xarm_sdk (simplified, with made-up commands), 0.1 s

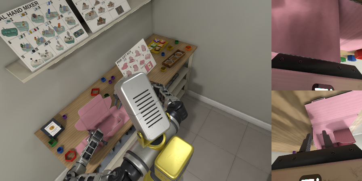R 553 -180 47, 0 56 -83, -100 2 1, 36. L 527 119 22, 62 -1 -78, 1 100 0, 2. Base. Camera -174 271 1133, 49 -46 -74, -76 -65 -10
right.set_servo_cartesian([552.8, -179.9, 46.9, 179.4, 34.2, -91.4])
right.set_gripper_position(276)
left.set_servo_cartesian([527.2, 119.2, 22.4, 180.0, 38.6, 179.1])
left.set_gripper_position(19)
base.move(0.0, 0.0, 0.0)

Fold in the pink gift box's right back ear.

right.set_servo_cartesian([548.6, -164.6, 42.9, 179.4, 33.6, -96.4])
left.set_servo_cartesian([525.9, 119.0, 10.6, 180.0, 37.4, 179.1])
left.set_gripper_position(2)
